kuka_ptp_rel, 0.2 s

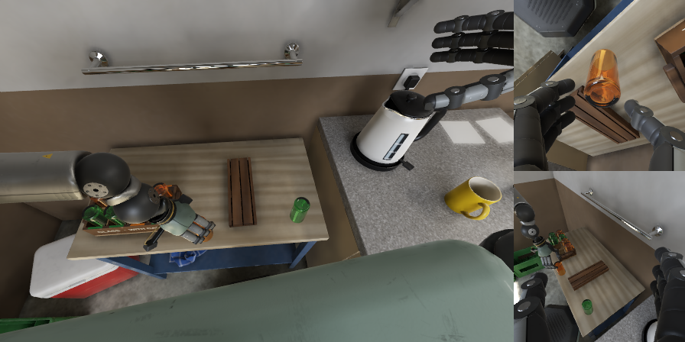R joints 70 135 -50 136 -16 52 -171, 353 -327 544, 57 69 -44, 79 -61 7, 126, tips 0 -75 145, 23 74 147, 0 74 147, -23 74 147. L joints 91 46 -113 138 -59 -23 33, 362 119 125, 14 -24 -96, 78 62 -4, 61, tips 0 41 145, 23 -38 147, 0 -38 147, -23 -38 147. Torso joints 754. Base. Camera 122 -15 708, 55 -10 -83, -19 -98 0

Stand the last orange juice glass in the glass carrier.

R: PTP_REL {A1 0.04, A2 0.06, A3 -0.07, A4 -0.01, A5 0.02, A6 0.06, A7 -0.04}
L: PTP_REL {A1 -2.53, A2 -0.19, A3 -0.81, A4 -1.60, A5 1.70, A6 -2.12, A7 -2.43}
L: GRIP(52.0)
L: SET_thumb({thumb_x 0.0, thumb_y -1.7, thumb_z 0.0})
L: SET_index({index_x 0.0, index_y 1.9, index_z 0.0})
L: SET_middle({middle_x 0.0, middle_y 2.0, middle_z 0.0})
L: SET_ring({ring_x 0.0, ring_y 1.9, ring_z 0.0})
